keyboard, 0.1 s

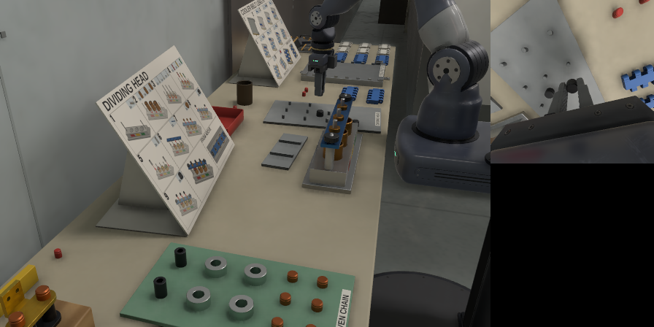R 228 486 1444, 0 100 -1, 44 0 90, 20. Base. Camera 551, 0 46 89, 100 1 0

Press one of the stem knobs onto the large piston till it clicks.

> d1 r11 s19 q1 x8
